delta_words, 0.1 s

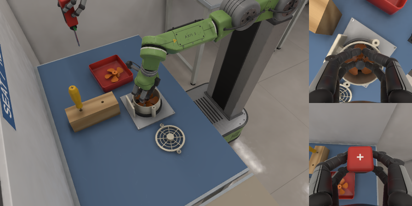R -332 451 808, -59 71 -38, -55 0 84, 35, tips 18 -26 146, 18 25 146, -18 25 146, -18 -26 146. L -42 682 577, -17 98 11, 52 0 85, 0, tips 18 10 143, 18 -5 142, -18 -18 146, -18 18 146. Base. Camera 747, 0 79 62, 100 -1 0

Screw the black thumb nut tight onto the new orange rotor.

R up 1 close 15t500530486i502458478m502459479r502541480 L right 6 away 5 cw 29t500500500i500500500m500512496r500487496 B500500500
